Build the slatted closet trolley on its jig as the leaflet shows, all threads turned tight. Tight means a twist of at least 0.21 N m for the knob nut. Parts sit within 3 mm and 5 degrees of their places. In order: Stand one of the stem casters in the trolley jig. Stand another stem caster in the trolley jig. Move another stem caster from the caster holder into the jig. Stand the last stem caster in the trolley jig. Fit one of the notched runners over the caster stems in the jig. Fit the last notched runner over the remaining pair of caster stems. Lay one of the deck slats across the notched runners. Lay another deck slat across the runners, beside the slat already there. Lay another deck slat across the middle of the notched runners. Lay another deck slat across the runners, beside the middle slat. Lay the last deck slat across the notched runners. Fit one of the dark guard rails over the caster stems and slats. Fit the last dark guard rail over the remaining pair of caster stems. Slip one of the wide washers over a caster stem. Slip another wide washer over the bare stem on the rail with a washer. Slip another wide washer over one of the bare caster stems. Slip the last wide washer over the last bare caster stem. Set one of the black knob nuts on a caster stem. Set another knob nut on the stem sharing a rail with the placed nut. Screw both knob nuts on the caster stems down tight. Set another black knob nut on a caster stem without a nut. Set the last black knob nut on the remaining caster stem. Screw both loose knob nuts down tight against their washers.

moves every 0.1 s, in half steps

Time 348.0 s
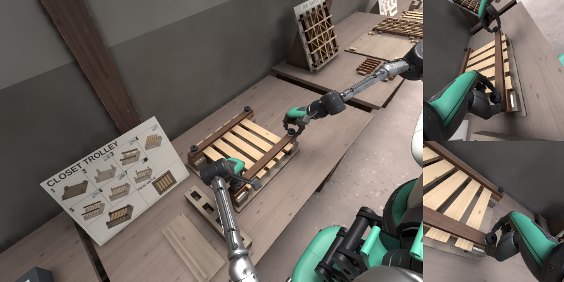C547 R566654402498600500443499582021t515522624i516571625m507545563r490543556l478542551e662593410 L504654344500600499457500410020t515476624i516428625m507455563r490457556l478458551e513607244

R500498500500396500500m500499507r500497503l500498505 L502498501502398501500m500501507r500504504l501503503
R501498498500400500500m500498507r500498506l500499504 L500498500502402501500m500501508r500501505l500502505
R500500500500406500500i499500500m500499507r500499504l501498504 L500498500501406503500m500501507r500501503e508492486
R499498502499408502500m500500505l501499504 L502498501501408503500m499500505r500499505l500500502
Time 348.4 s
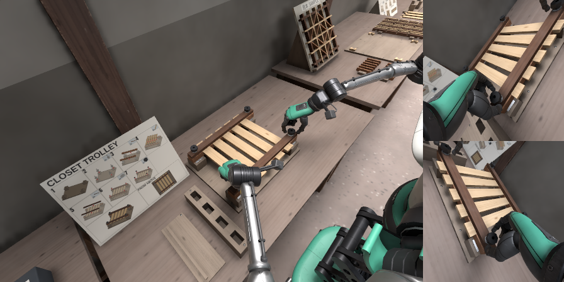C547 R566654402499600501403499523021t515521624i516572625m507543570r490540561l478540555e674599411 L504654344501600500528500404022t515479624i515428625m507457571r490459561l478461555e516607236

R499498502499410502500t500500501r500501504l501499504 L502498501501410503500l500500502
R499498502499408502500e484546511 L500500500499410502500e491470541
R499498502499406502500r500500502 L500498500499408502500m500500501r500500502
R501500503498400499500m499500501r500500502l500500501 L499498502499400502500l501500502
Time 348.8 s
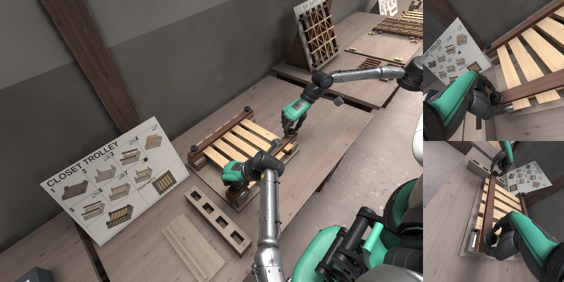C547 R566653402498600501414499450021t515521625i515572625m507543573r490541565l479539559e671607413 L505654344502600501586499449022t515479624i515428625m506457574r490459565l478461557e514602244

R500500500498394499500t500503500i500497500r500499502 L500500500499392502500t500498500i499501500r500501502l501500503e491458598
R498500499498390499500t500506500i500494500 L498500499498390503500t500495500i499504500
R498500499500394500500 L498498499498394503500l500500501e505466606
R499498497500426500500t500506500i500494500 L500498500496426502500t500495500i500504500
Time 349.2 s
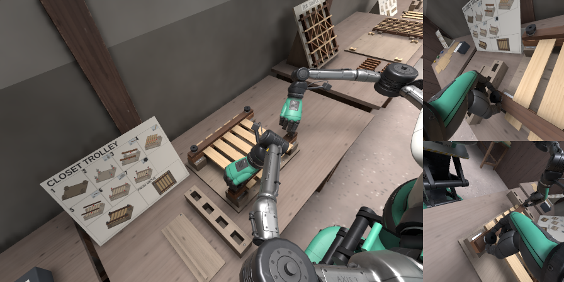C547 R566654402497600501472500404015t515525625i515568626m506543574r490540566l479539560e654612413 L504654344501600502598499522016t515475624i515431625m506457574r490460566l479461560e513595264

Rt500503499i500496499 Lt500496500i500505500
R503498499499530497500t501510497i502490497m500500498r500500498l500501499 L501498498500528500500t500501500
R503500499499580497500t502518495i503483495m500500497r500500497l501500497e573492508 L501498498500580500500t501498500i501502500
R501498498500606500500t503521494i503480494 L501498498500606500500t501490498i502509498m500500499r500500498l500500499
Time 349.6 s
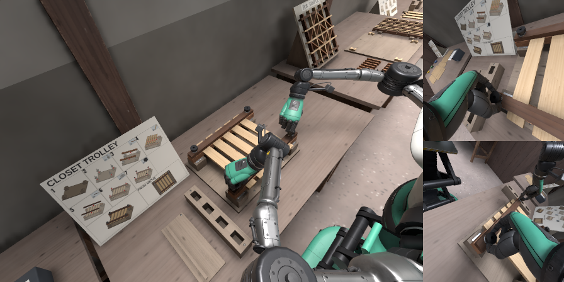C547 R566654402498600501453500412013t514527624i516567625m506543572r491540565l479539559e657611414 L504654344501600500600499502016t515475625i515432626m506457574r490460566l479461560e513595261

R501498498499610502500m500500497r500500497l501500497 L503498499500610500500t501481495i503516495m500500497r500500497l501500497e504534392
R503498499499606502500m500500497r500500497l501500497 L501498498502606501500t501479494i503520494
R503498499499602502500m500500497 L501498498503600499500t501479493i503521493m500500497r500500497
R501498498499598502500t504520494m500500497r499500497l500500498e541472490 L500498500503596499500t501480494m500500497r500500497l501500497
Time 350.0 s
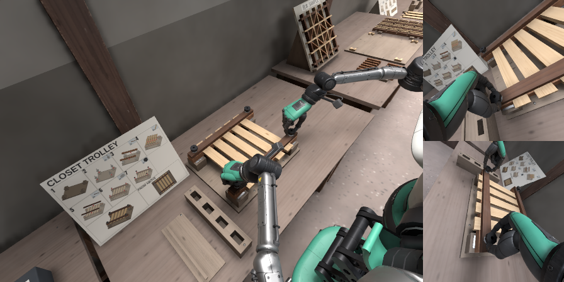C547 R566654402499600500402499478012t514527624i516566625m506543568r491540561l480539555e673608413 L504654344501600500567499426013t515472624i516433625m506457570r490460563l479461557e514603242

R501498498501596503500m500500497r499500497l500500498 L502496501503596499500m500500497
R501498498501596503500 L502496501503594499500m500500497r500500497
R501498498501596503500m500500497r500501497l500501498 L500498500501594498500m500500497r500500497l500500498
R501498498500598500500 L500498500501596498500e492502514
